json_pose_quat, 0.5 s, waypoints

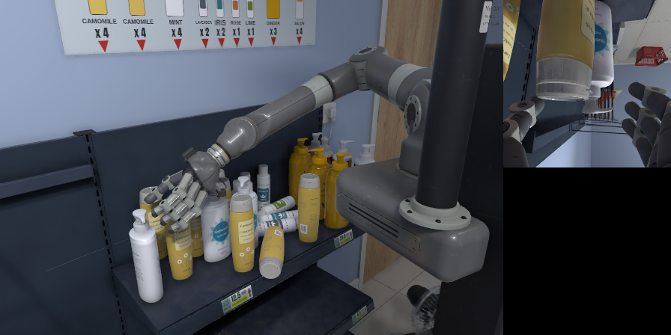R 445 457 228, -8 84 -53, -100 -8 2, 118, tips 0 -75 177, 30 67 178, 0 66 178, -30 67 178. Base. Camera -368 568 601, 86 -38 -33, -41 -91 -3
{"arm": {"position": [0.445, 0.457, 0.228], "rotation": [0.320, -0.640, 0.597, 0.363], "gripper": 0.118, "thumb": [0.000, -0.075, 0.177], "index": [0.030, 0.067, 0.178], "middle": [0.000, 0.066, 0.178], "ring": [-0.030, 0.067, 0.178]}, "base": [0.000, 0.000, 0.000]}

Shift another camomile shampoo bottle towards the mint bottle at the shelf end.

{"arm": {"position": [0.452, 0.454, 0.238], "rotation": [0.313, -0.624, 0.637, 0.327], "gripper": 0.087, "thumb": [0.000, -0.058, 0.176], "index": [0.030, 0.051, 0.178], "middle": [0.000, 0.050, 0.178], "ring": [-0.030, 0.051, 0.178]}}
